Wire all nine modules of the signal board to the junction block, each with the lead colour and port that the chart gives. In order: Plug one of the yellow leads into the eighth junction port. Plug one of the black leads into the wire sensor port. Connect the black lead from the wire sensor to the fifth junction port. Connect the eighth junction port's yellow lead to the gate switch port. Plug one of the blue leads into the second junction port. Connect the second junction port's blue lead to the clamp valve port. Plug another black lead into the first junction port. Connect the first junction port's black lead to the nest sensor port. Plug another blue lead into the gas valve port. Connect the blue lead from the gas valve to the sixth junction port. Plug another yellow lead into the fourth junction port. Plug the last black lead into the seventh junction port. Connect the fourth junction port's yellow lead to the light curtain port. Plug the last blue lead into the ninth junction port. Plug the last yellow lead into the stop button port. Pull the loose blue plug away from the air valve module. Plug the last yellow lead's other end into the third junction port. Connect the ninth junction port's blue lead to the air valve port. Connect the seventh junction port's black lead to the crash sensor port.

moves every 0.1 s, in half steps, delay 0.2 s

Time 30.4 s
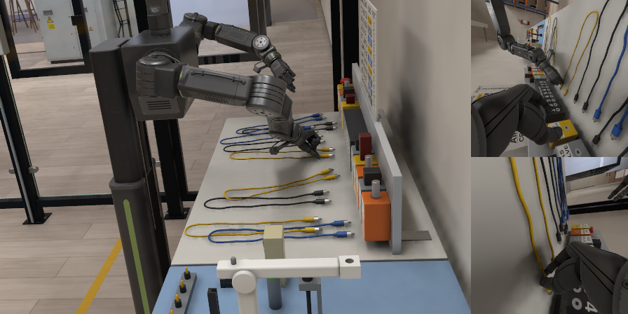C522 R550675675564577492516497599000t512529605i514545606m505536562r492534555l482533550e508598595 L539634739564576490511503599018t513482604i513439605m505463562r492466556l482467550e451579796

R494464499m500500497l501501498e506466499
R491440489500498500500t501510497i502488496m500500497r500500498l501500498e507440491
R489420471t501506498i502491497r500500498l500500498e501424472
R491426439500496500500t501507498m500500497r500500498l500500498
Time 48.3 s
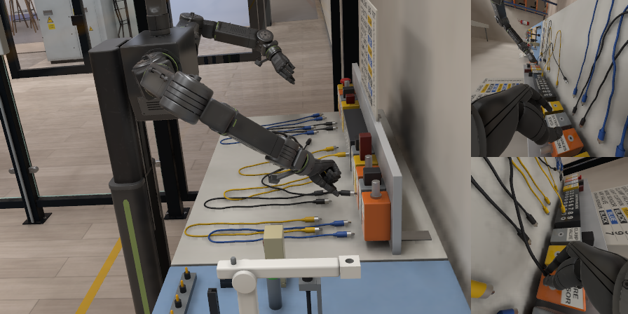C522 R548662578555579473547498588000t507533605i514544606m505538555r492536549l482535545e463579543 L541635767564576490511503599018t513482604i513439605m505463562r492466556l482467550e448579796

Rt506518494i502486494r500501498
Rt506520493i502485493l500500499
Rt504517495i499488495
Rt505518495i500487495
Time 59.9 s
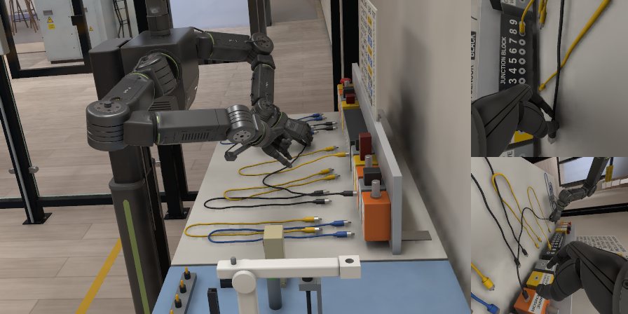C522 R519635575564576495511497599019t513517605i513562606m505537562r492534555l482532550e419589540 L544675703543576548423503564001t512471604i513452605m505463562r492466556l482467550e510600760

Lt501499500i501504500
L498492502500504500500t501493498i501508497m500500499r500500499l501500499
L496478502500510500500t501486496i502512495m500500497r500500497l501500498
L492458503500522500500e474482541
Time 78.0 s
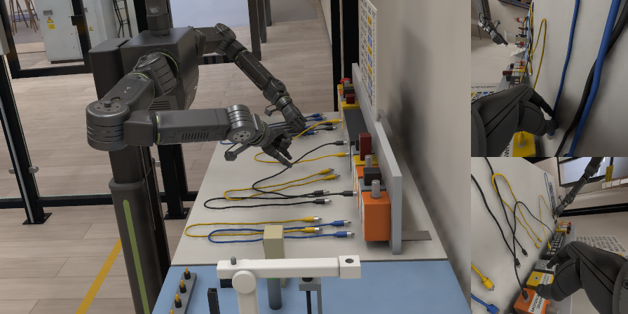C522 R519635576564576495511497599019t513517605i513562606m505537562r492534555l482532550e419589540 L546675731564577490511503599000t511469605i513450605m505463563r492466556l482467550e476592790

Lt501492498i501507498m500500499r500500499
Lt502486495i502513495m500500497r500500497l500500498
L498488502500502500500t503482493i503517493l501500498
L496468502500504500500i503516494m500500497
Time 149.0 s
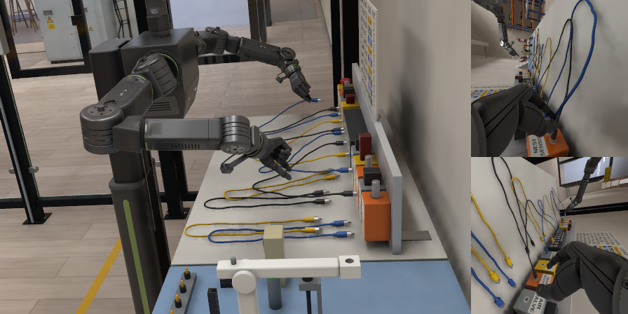C522 R517635557564576495511497599019t513517605i513562606m505537562r492534555l482532550e415591541 L556655765560577478532503595000t511470605i514457606m506463554r492465548l482466544e470594792

L493498362498540500500e548524477
L493498362500540500500t503487495i502514494
L491498362500540500500t503488496i502513495
L491498362500538500500t502490497i500512496
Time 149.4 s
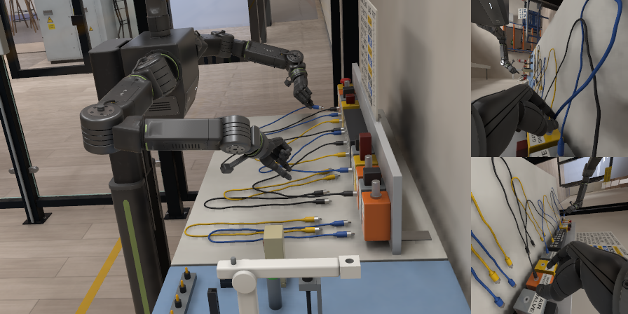C522 R517635557564576495511497599019t513517605i513562606m505537562r492534555l482532550e415591541 L555655743553577464553503585000t511470605i514456606m506462553r492464547l482465543e476597789

L491498362498534500500t502491497i498510496
L490498360t502492498i500509497m500501501l500500501
L488498358498506498500r500500501
L486498359500492498500t503489498i501509497m500501502l500501501
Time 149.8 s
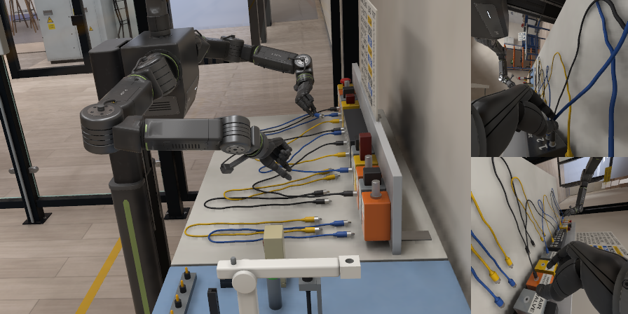C522 R517635557564576495511497599019t513517605i513562606m505537562r492534555l482532550e415591541 L553655719544577454569503572000t510471605i514458605m506462553r492464547l482465543e485602784

L484498361500486498500t503488497i501511496m500500501
L486496361498484500500t503487496i502512495l501500500
L486496359498484500500t504486495i503514494m500499499r500500499e553510452
L486498359498484500500t504485495i503515494l500499499
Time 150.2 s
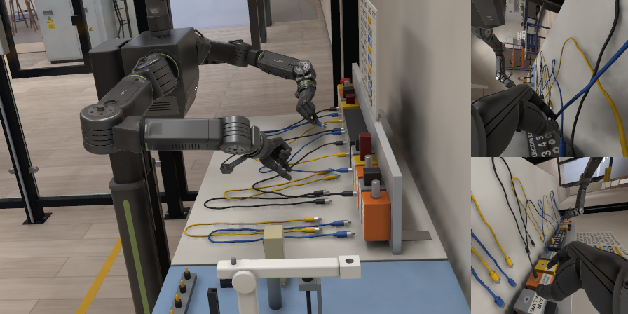C522 R517635557564576495511497599019t513517605i513562606m505537562r492534555l482532550e415591541 L552655696546577456567502574000t510471605i514457605m506463554r492464548l481466544e492606778

L486496359498482498500t503484495i502517493
L486496359498482498500m500500499
L486496359498482500500t504483494
L489498386500478500500
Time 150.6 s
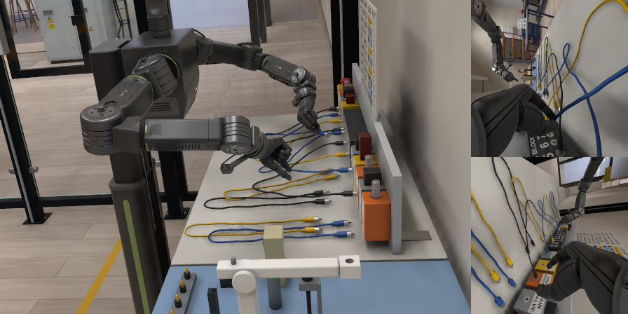C522 R517635557564576495511497599019t513517605i513562606m505537562r492534555l482532550e415591541 L550655673550577460560503580000t510471605i514458605m506462553r492464547l481465543e501608769

L496500428500468500500
L501502472498460498500
L504502500498454498500
L508508513498454498500
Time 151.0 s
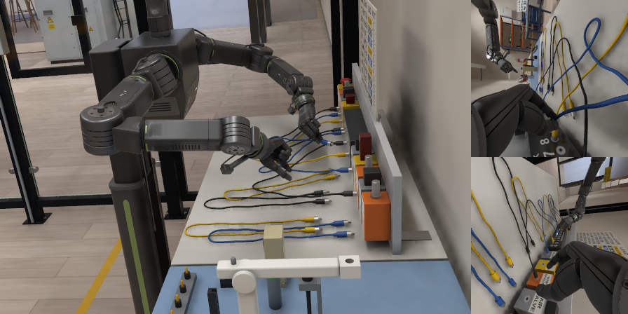C522 R517635557564576495511497599019t513517605i513562606m505537562r492534555l482532550e415591541 L549655656555577468549502587000t511471605i515458605m506462553r492464547l481465543e510607757

L514514515498454498500t503484495i501515494
L519526512498458500500t503485495i501513494e473566489
L523534507500466500500t503484495i501515494e472570483
L519532506500476500500t503481494i501516493e474562481
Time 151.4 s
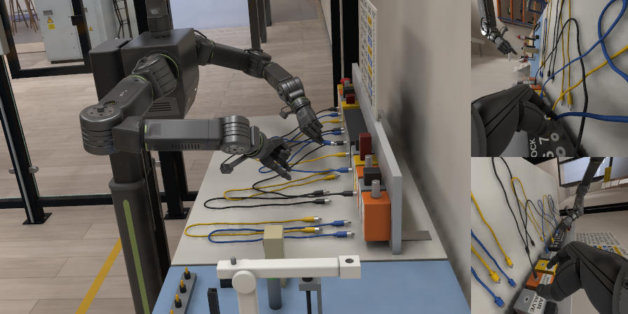C522 R517635557564576495511497599019t513517605i513562606m505537562r492534555l482532550e415591541 L551656657561577482525503597000t511471605i516458605m506462553r492464547l481465543e508612757

L513524505500486498500e478546484
Le485528492
Lt504483495i502514494
L498502502t503488497i501510496
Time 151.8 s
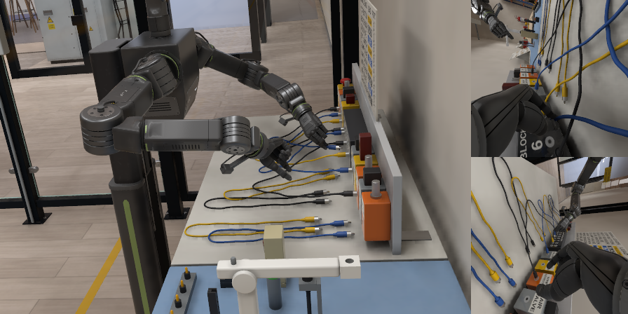C522 R517635557564576495511497599019t513517605i513562606m505537562r492534555l482532550e415591541 L554661658563577490512503599000t510471605i515458605m506462553r492464547l481465543e504622755

Lt503489497i501509496m500500501r500500501l501501501
Lm500501502
Li502510496
Lr500500501l500500501
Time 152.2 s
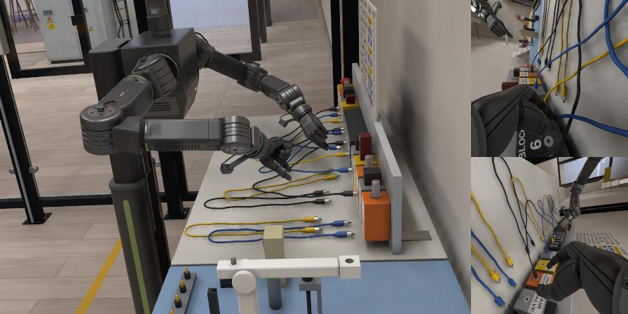C522 R517635557564576495511497599019t513517605i513562606m505537562r492534555l482532550e415591541 L554662658563577490512503599000t510470605i514457605m506462553r492464548l482465543e503624754

hold
hold
L498500502500498500500
L500500502500492500500
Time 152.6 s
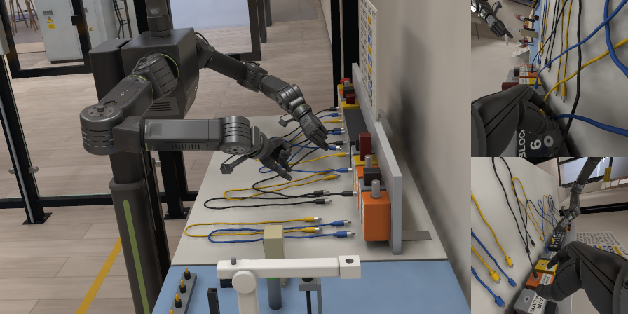C522 R517635557564576495511497599019t513517605i513562606m505537562r492534555l482532550e415591541 L554662658563577490512503599000t510470605i515457606m506463555r492464549l482465544e503624754

L500500500500484502500e488528485
L502500500500472502500e479546474
L502500500500464504500e472558463
L502498502500464502500i501511496m500500501
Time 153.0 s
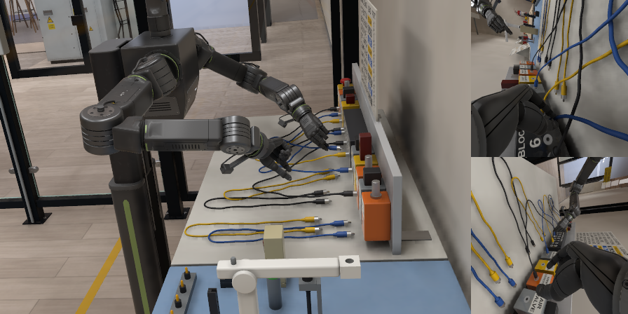C522 R517635557564576495511497599019t513517605i513562606m505537562r492534555l482532550e415591541 L555662658563577494507503600000t510470605i515457606m506463555r492464549l482465544e502625753

L502498502500470502500t503488496i501513495e476546466
L502498502500480500500t504486496i502514495m500499499r500500499l500500499e481536474
Lt504485495i503515494
Lt504486496i503513495r500500498e488516487
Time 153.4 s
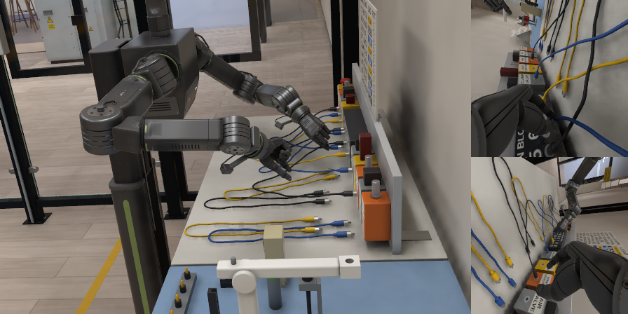C522 R517635557564576495511497599019t513517605i513562606m505537562r492534555l482532550e415591541 L555662659562578505488503599000t510471605i514457605m506463555r492464549l482465544e498633748

Lt504489497i502509497r500500499
Lr500500501
Lm500501501l501500501
Lt503489497
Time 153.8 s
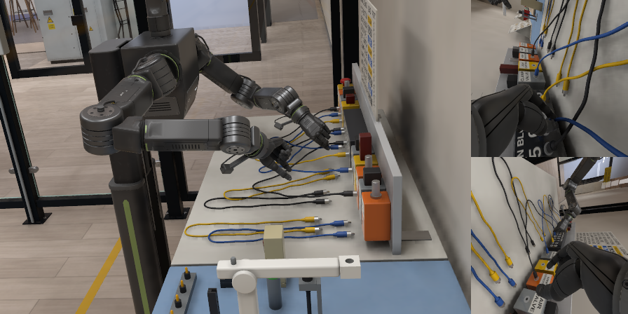C522 R517635557564576495511497599019t513517605i513562606m505537562r492534555l482532550e415591541 L556662659562578507485503599000t510471605i514458605m506462554r492464547l481465543e496637746

hold
L500498502
L502494500e499506492
L508494499e499508488
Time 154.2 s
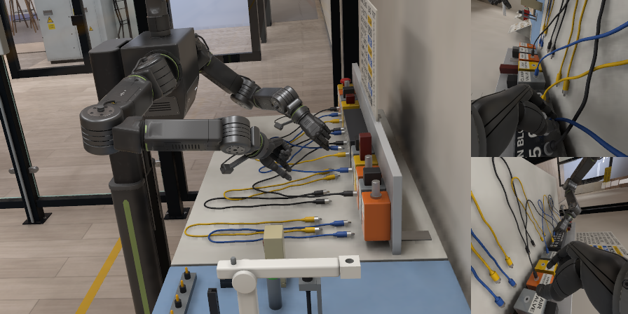C522 R517635557564576495511497599019t513517605i513562606m505537562r492534555l482532550e415591541 L556662659562578507485503599000t511471605i516458605m506463555r492464549l482465544e496637746

L514496498e498510484
L514498500e498508486
hold
hold
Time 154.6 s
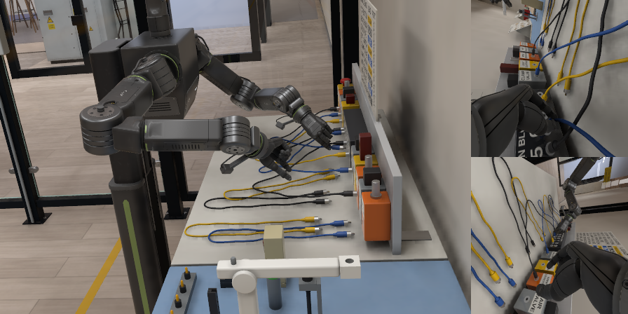C522 R517635557564576495511497599019t513517605i513562606m505537562r492534555l482532550e415591541 L557662658562578507485503599000t511471605i516458605m506463555r492464549l482465544e496638744

L500498502
hold
Lm500500501
Lt503487497i500510496
L492498503t503486496i501512495m500500499
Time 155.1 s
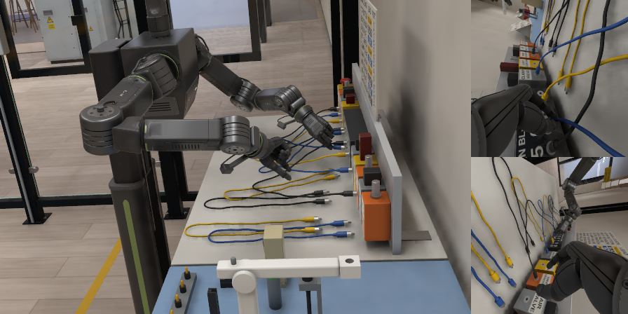C522 R517635557564576495511497599019t513517605i513562606m505537562r492534555l482532550e415591541 L558661658562578507485503599000t511471605i516458605m506463555r492464549l482465544e495639743

L486498504t503484495i501513494m500499498r500500499l500500499e487512495
L480500504t504483495i503514494e479518494
L478498502t504487496i502510496r500500498e477522493
Lt503489497i501509497r499500500
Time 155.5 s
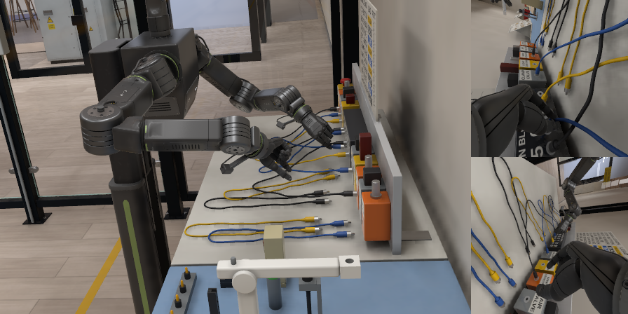C522 R517635557564576495511497599019t513517605i513562606m505537562r492534555l482532550e415591541 L557661658562578507485503599000t510471605i515458605m506463554r492464549l482465544e495639743

L490498503m500500501l500500501
Lr500500501
hold
hold
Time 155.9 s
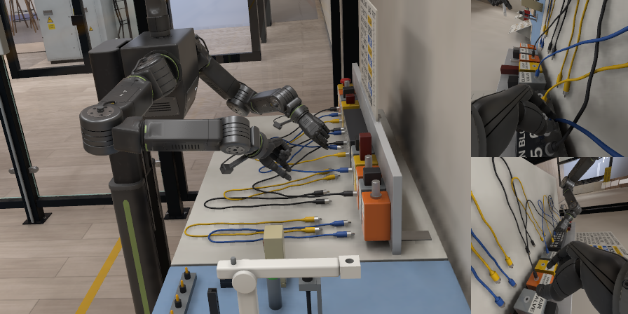C522 R517635557564576495511497599019t513517605i513562606m505537562r492534555l482532550e415591541 L555661658562578507485503599000t510472605i515459605m506462554r491464548l482466544e492642743

hold
L498500502500494498500
L498500500500490496500
L500500500500488496500e506494499
L498500500e515486508
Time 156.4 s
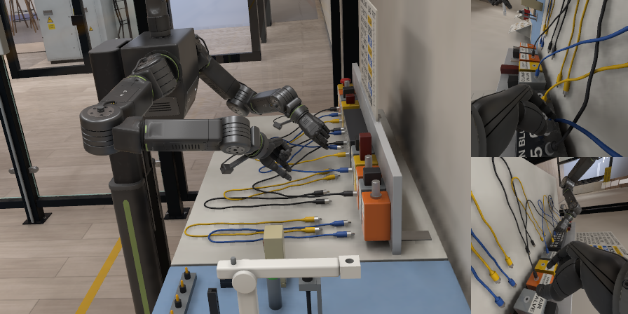C522 R517635557564576495511497599019t513517605i513562606m505537562r492534555l482532550e415591541 L555661659562578508484503599000t510472605i515459605m506462554r492464549l482465544e492642743

Le515484510
hold
hold
hold
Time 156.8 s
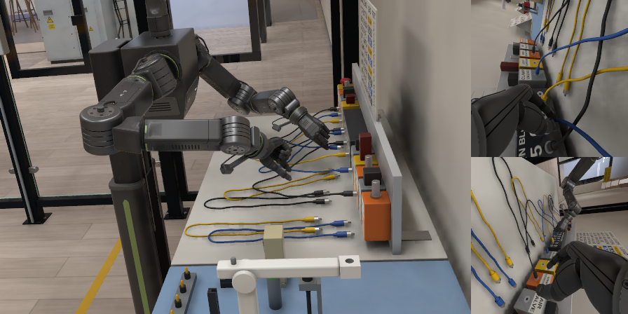C522 R517635557564576495511497599019t513517605i513562606m505537562r492534555l482532550e415591541 L555662658563577511480503598000t510472605i515459605m506462554r492464549l482465544e493641743

L507498509500502500500
L516496516e499498506
L522496516e498502500
L521496510e497506492
L514498502500502500500e499506490
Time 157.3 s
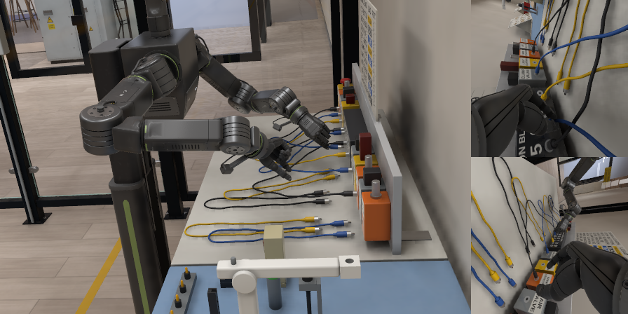C522 R517635557564576495511497599019t513517605i513562606m505537562r492534555l482532550e415591541 L556662659563577510480503598000t510472605i515459605m506462554r492464549l482465544e493640744

Le499504494
Lt504487497i501509497m500501501
Lt504486496i502510496m500501500
Lt504484495i502512495m500500499r500500499l500500499
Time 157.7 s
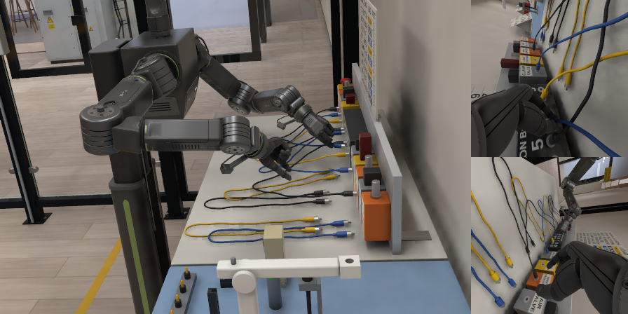C522 R517635557564576495511497599019t513517605i513562606m505537562r492534555l482532550e415591541 L559661660563577510481503598000t510472606i515459605m506462554r492464549l482465544e493641743

Lt504483495i501513494
Lt503483495i500513494
Lt504482494i502514493m500500499r500499499
Lt505480494i503516493l500499499
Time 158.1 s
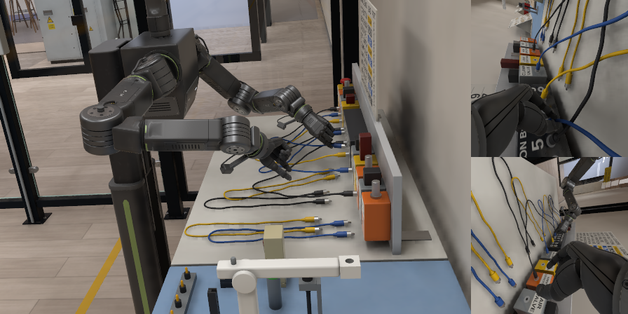C522 R517635557564576495511497599019t513517605i513562606m505537562r492534555l482532550e415591541 L559661660563577510481503598000t510472605i515459605m506463554r492464548l482466544e493641742

L501500492500494500500e514490496
L504502483500490500500e528478495
L508500479500486500500e546460495
L514500484500486500500e554448500
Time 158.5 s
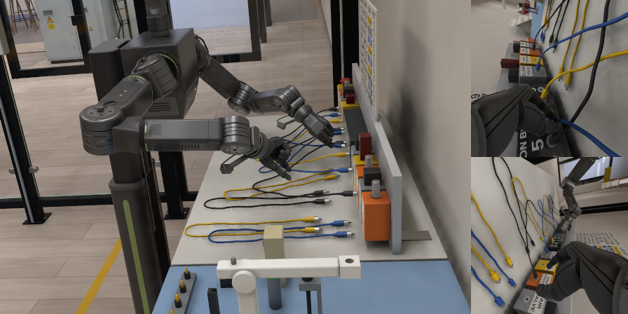C522 R517635557564576495511497599019t513517605i513562606m505537562r492534555l482532550e415591541 L559661660563577510481503598000t509472606i514460605m506463553r492464547l481465543e493641742

L523498491e546454501
L528500497498494500500e532468498
L528500501
L524502501
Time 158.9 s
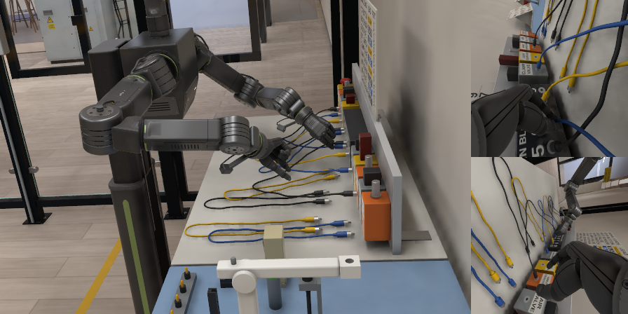C522 R516635557564576495511497599019t513517605i513562606m505537562r492534555l482532550e416591541 L560661657562577515474503596000t510473606i515461604m506463553r492464547l481465543e500634742

L515502504500512498500e501496506
L509502507500526498500e494496521
L501502510500540498500e491494531
L497502512500546498500e494488535
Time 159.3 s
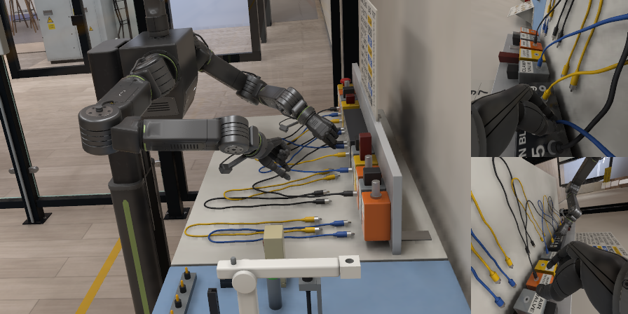C522 R516635557564576495511497599019t513517605i513562606m505537562r492534555l482532550e416591541 L561661656562578514474503596000t511476607i515464603m506463553r492464547l481465543e502633742

L495500513500548498500e500478538
L493498511500546498500e510466537
L495498509498534498500
L497496506498520500500
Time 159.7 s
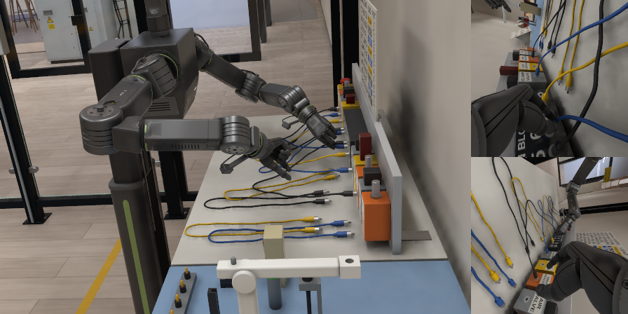C522 R517635557564576495511497599019t513517605i513562606m505537562r492534555l482532550e416591541 L561662657564577500496503600000t511475606i515463604m506463553r492464547l481465543e501631747

hold
hold
L498498502
hold
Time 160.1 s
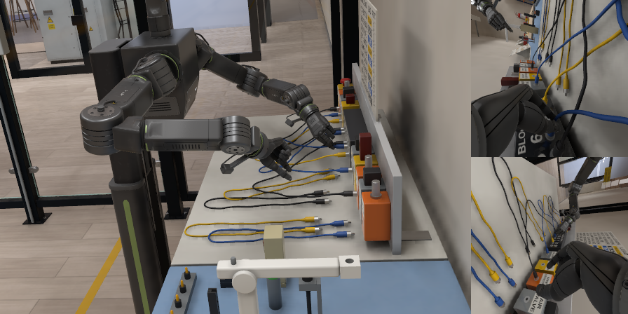C522 R517635557564576495511497599019t513517605i513562606m505537562r492534555l482532550e415591541 L560662658563577490511503599000t511474606i515462604m506463553r492464547l481465543e502627750

L496498502t503479493i502511495l500501501
L492498503t502489496i500499499m500500503r500502502l501501503
L488498503t502503498i499484501m500500506r500503504l501502505
L484494502t502510499i498479501m499501509r500502507l501502506
L478482502t501512499i498479500
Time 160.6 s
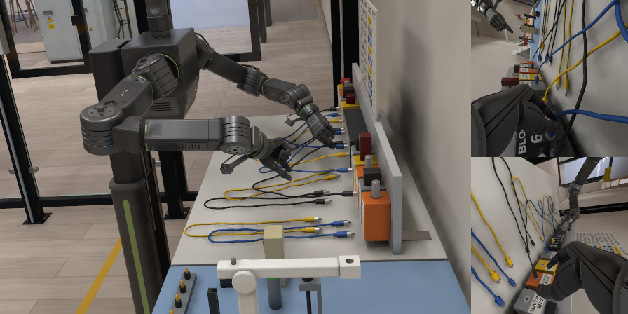C522 R517635557564576495511497599019t513517605i513562606m505537562r492534555l482532550e415591541 L560662658563577490511503599000t511473606i515460605m506463554r492464548l481465544e502627751

L468462506i499489500m500501503
L453442507t500503500m500500501r500500502l500500501
L431428512
L419428511t500499500e493486527
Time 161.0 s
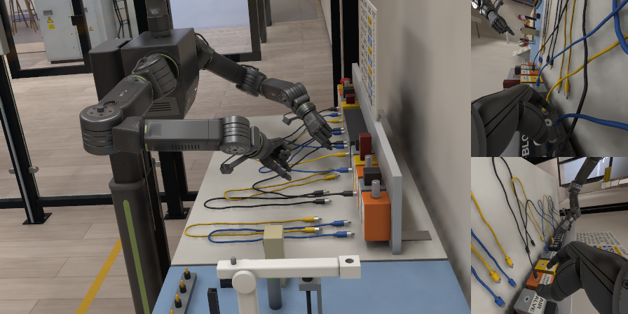C522 R517635557564576495511497599019t513517605i513562606m505537562r492534555l482532550e415591541 L557659658563577490512504599019t513483604i513438605m505464562r492466554l482467549e501627752

L423436511
L441454509
L466474506
L484488504
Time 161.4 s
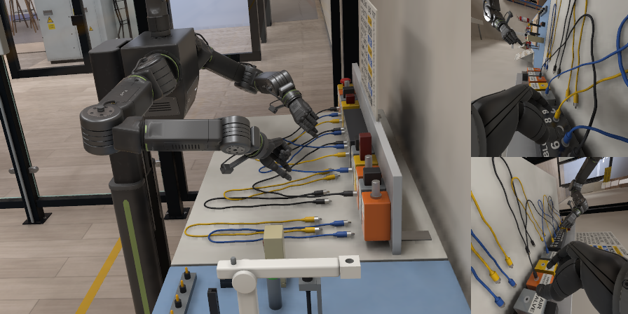C522 R517635557564576495511497599019t513517605i513562606m505537562r492534555l482532550e415591541 L545648659563577490512504599019t513483604i513438605m505464562r492466555l482467550e500626756

hold
hold
hold
hold
